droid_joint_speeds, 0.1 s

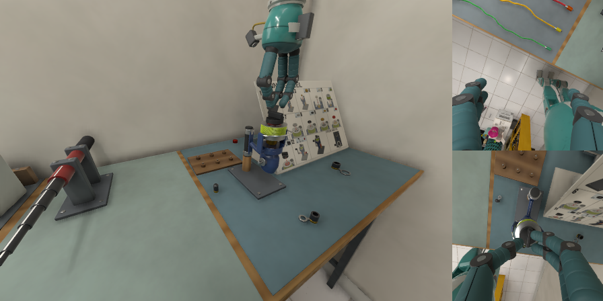R joints 78 102 -64 125 103 -87 135, 330 -377 231, 1 -5 -100, -5 -100 5, 11, tips 0 -15 145, 12 13 147, -12 13 146. L joints 58 98 -18 124 -62 108 -33, 290 343 338, 1 0 -100, 10 -100 0, 126, tips 0 75 145, 12 -74 147, -12 -74 147. Torso joints 487. Base. Head -46 26. Camera 172 -66 274, 63 -65 -43, -72 -70 0

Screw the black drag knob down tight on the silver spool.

[-0.11, 0.08, 0.10, 0.05, -0.01, 0.11, -1.99, 0.88, 0.000, 0.000, 0.000, 0.000, 0.000, 0.000, 0.000, 0.000, 0.000, -0.01, 0.00, 0.00, 0.00, 0.00, 0.00, -0.01, 0.00, 0.000, 0.000, 0.000, 0.000, 0.000, 0.000, 0.000, 0.000, 0.000, 0.000, 0.000, 0.000, 0.00, 0.00, 0.00]
